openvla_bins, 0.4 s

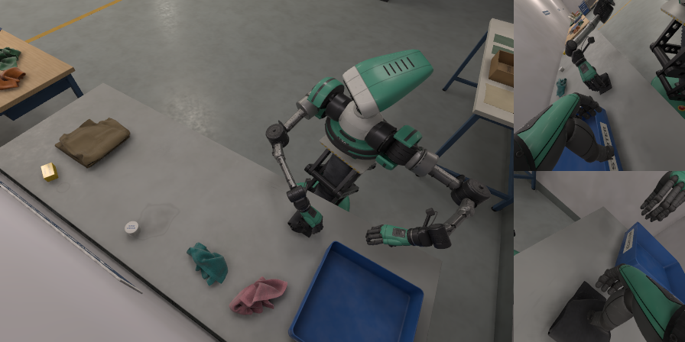R 244 237 1206, -7 56 83, 87 44 -23, 44, tips 15 16 125, 21 76 126, 4 76 125, -12 76 122, -28 78 110. L 488 271 1032, -6 57 82, 90 38 -20, 67, tips 15 -5 124, 21 -88 125, 4 -88 125, -13 -88 121, -27 -89 109. Base. Camera 1161, 5 -57 -82

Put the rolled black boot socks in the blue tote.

126 109 106 117 141 119 126 128 129 128 128 129 128 128 129 128 128 129 128 128 129 128 128 128 128 128 128 128 179 128 128 128 128 128 128 128 128 128 128 128 128 128 128 128 128 128 128
